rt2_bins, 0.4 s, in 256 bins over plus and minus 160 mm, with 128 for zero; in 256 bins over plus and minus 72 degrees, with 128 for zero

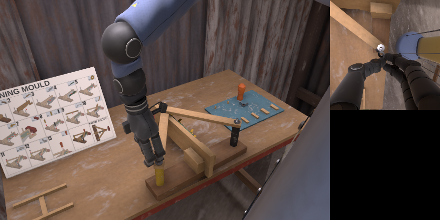R 566 -39 999, -8 -10 -99, -99 7 8, 0, tips 0 -8 176, 15 7 178, -15 4 176. Base. Camera 58 247 1593, 67 -45 -59, -58 -82 -3

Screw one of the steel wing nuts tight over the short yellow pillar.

0 128 117 121 129 127 129 255 128 128 128 128 128 128 128 128 128 128 128 128
